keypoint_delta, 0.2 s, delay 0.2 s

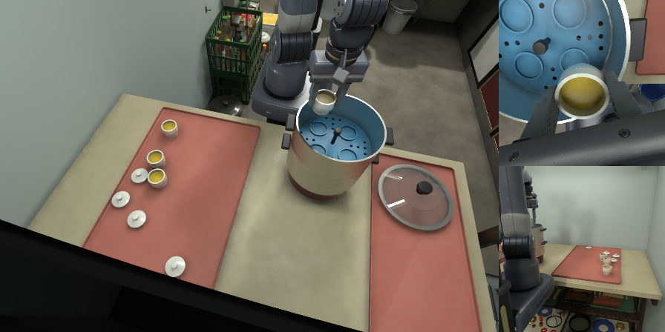R 186 452 458, -1 100 0, -100 -1 -3, 51. Base. Camera 738, 1 86 52, 100 -1 0

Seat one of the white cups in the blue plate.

R513561503493500499512501500 B500500500
